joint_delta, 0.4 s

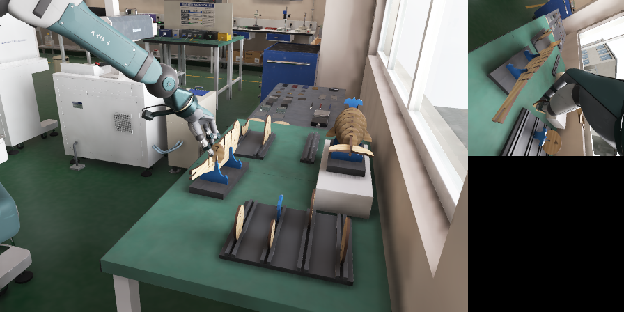R joints -83 36 91 10 -36, 148 665 167, 38 15 -91, -36 93 0, 0, tips 16 38 125, 16 55 126, 6 45 65. Torso joints 649. Base. Camera 831 77 541, -66 64 -40, 69 72 3

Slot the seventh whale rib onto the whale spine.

R482507485508502500t501507498i501493498m500500500 B500500500
